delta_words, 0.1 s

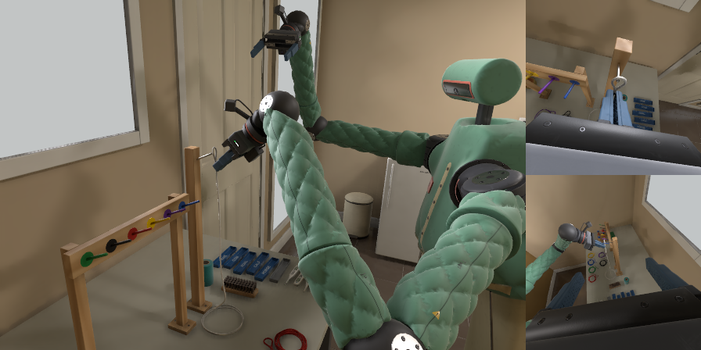R 22 -35 1161, -45 52 -73, -87 -8 49, 110. L -101 235 822, -67 68 30, 41 0 91, 4. Camera 679, 1 30 95, 100 -2 0

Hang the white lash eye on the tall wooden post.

R right 0 tipaway 0 L left 13 down 7 away 6 tipaway 0 close 1
